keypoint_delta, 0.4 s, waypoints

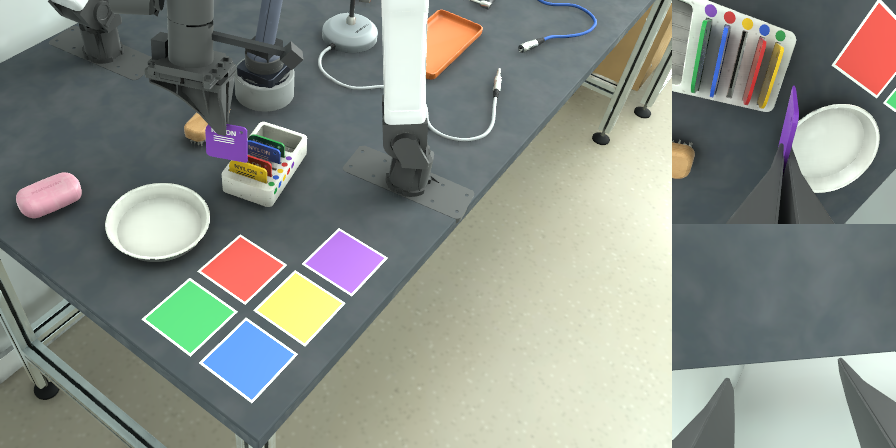R -523 656 773, 1 100 5, 85 2 -52, 75. L -113 650 746, -4 98 -21, -25 -21 -94, 2. Camera 774, 5 75 66, 100 -6 0

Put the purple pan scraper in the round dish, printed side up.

L424550488517466429507475417
